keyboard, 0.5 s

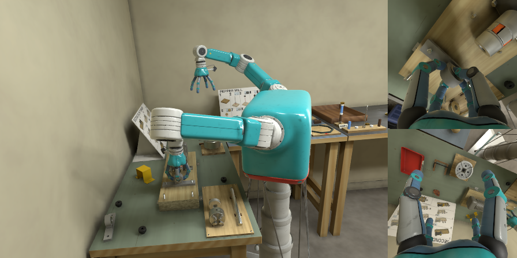R 30 262 1445, 0 100 0, -41 0 -91, 126, tips 0 -73 123, 72 0 123, 0 72 123, -72 0 123. L -115 556 938, -4 100 4, -2 -4 100, 0, tips 0 8 122, 24 0 122, 0 -5 120, -24 0 122. Base. Camera 634, -3 33 94, 100 8 0

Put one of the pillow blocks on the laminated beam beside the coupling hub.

L> f2 w1 thumb 0 1 1 index 0 0 -1
